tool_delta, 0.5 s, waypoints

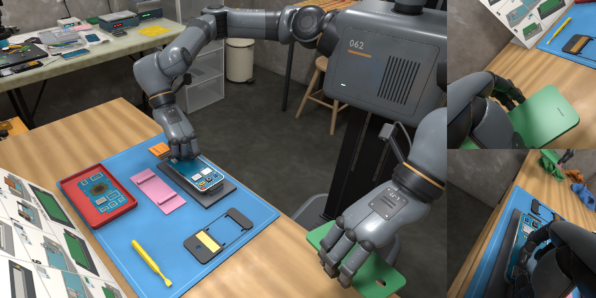R -101 521 651, 0 100 2, 53 2 -85, 1, tips 17 33 108, 25 57 109, 6 45 64, -14 43 57. L 199 444 310, 1 100 0, 89 -1 47, 67, tips 17 -6 124, 28 -90 125, 6 -90 125, -16 -90 121. Camera 1355, 0 61 79, 100 1 0

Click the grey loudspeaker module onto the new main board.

R500499503500500500499t501510495i499490494m500500500r500500500 L500500500500500500485t500487500i502507500m499504500r498501500
